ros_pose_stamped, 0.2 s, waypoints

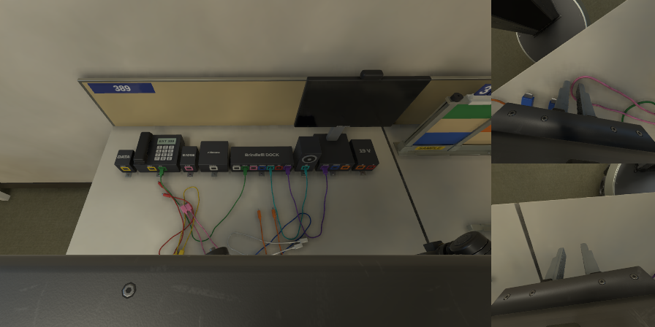R 197 -530 75, 0 0 -100, -17 99 0, 30. L 174 65 14, 0 0 -100, 69 72 0, 14. Base. Head 0 60. Camera 117 0 829, 50 0 -87, 0 -100 0
right_pose: {position: {x: 0.1973, y: -0.5298, z: 0.0753}, orientation: {x: 0.085, y: -0.996, z: -0.001, w: 0.000}}
right_gripper: {position: 0.0298}
left_pose: {position: {x: 0.1739, y: 0.0652, z: 0.0144}, orientation: {x: -0.374, y: -0.928, z: 0.002, w: 0.001}}
left_gripper: {position: 0.0145}
base: {forward: 0.0000, left: 0.0000, turn_left: 0.000}
head: {pan: 0.001, tilt: 1.046}

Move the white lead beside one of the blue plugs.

right_pose: {position: {x: 0.1973, y: -0.5300, z: 0.0752}, orientation: {x: 0.085, y: -0.996, z: -0.001, w: 0.000}}
left_pose: {position: {x: 0.1746, y: 0.0651, z: 0.0189}, orientation: {x: -0.371, y: -0.928, z: 0.002, w: 0.001}}
base: {forward: -0.0001, left: 0.0000, turn_left: 0.000}
head: {pan: 0.000, tilt: 1.044}
